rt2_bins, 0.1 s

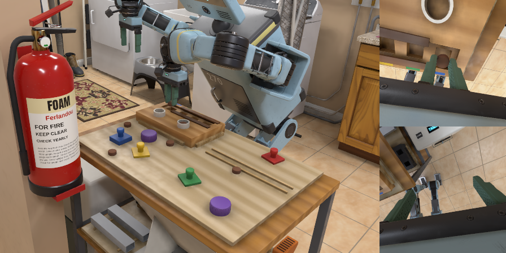R 394 -271 1017, 0 0 -100, 0 -100 0, 110. L 381 20 876, 0 0 -100, 18 -98 0, 23. Base. Camera 1115 1125 1415, -54 -72 -44, -81 58 5

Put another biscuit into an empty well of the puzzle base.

0 128 128 128 128 128 128 0 128 128 125 128 128 128 210 128 128 128
